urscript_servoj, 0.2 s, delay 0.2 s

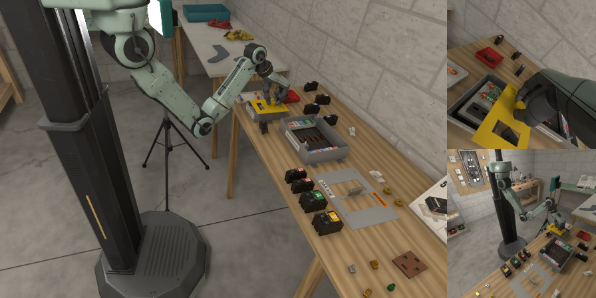R joints -37 27 111 -13 -102 14, 573 338 118, 0 -1 -100, 96 29 0, 16, tips 20 38 148, 31 73 150, 8 73 150, -14 51 67. Torso joints 615. Base. Camera 341 -741 735, 1 76 -65, 100 2 4
servoj([-0.6449, 0.4668, 1.9293, -0.2217, -1.7806, 0.2359])
rq_move(219)
set_thumb([0.020, 0.038, 0.148])
set_index([0.031, 0.073, 0.150])
set_middle([0.008, 0.073, 0.150])
set_ring([-0.014, 0.051, 0.067])
set_torso([0.615])
set_base([0.000, 0.000, 0.0000])

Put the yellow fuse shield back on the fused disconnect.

servoj([-0.7538, 0.5286, 1.7696, -0.2774, -1.6985, 0.3393])
rq_move(252)
set_thumb([0.021, 0.056, 0.143])
set_index([0.030, 0.065, 0.147])
set_middle([0.008, 0.063, 0.146])
set_ring([-0.013, 0.051, 0.067])
set_base([0.000, 0.000, 0.0004])
